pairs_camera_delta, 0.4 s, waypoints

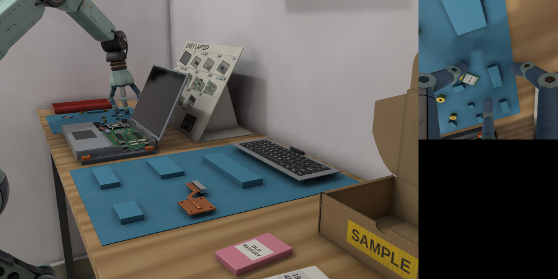R -309 -113 1557, 15 96 22, 92 -5 -38, 73, tips 0 -44 147, 39 22 147, -39 22 147. Base. Camera 345, -2 -96 -28

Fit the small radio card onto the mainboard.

position x=+0 y=-2 z=+10 rotation rx=+0.0 ry=+0.1 rz=-0.1 grip=+1 thumb thumb_x=+0 thumb_y=-1 thumb_z=+0 index index_x=+0 index_y=+0 index_z=+0 middle middle_x=+0 middle_y=+0 middle_z=+0 | base forward=+0 left=+0 turn_left=+0.0
